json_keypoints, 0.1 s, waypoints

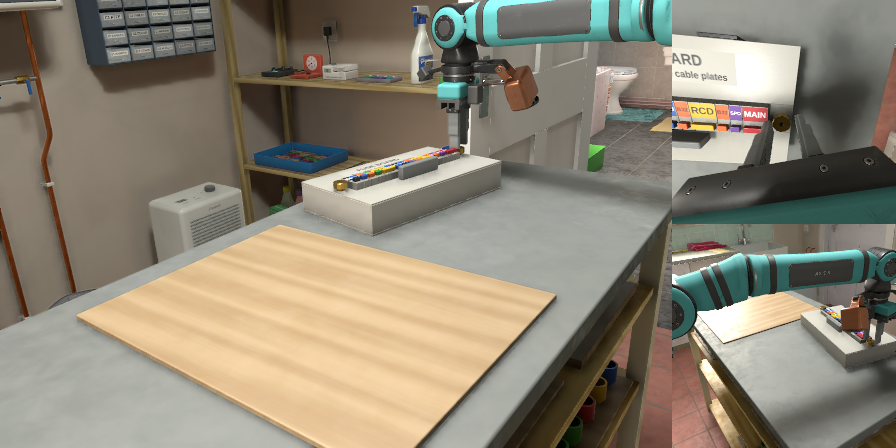R 893 -96 86, -1 0 -100, 18 -98 0, 31. Base. Camera 235 954 377, 65 -67 -35, -73 -68 -6
{"arm": {"points": [894.4, -94.9, 206.5, 888.6, -70.4, 86.4, 897.8, -120.6, 86.5]}, "base": [0.0, 0.0, 0.000]}

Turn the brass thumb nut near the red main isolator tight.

{"arm": {"points": [891.2, -93.1, 214.8, 869.3, -79.8, 94.8, 914.0, -106.2, 94.9]}, "base": [-0.2, 0.0, 0.001]}
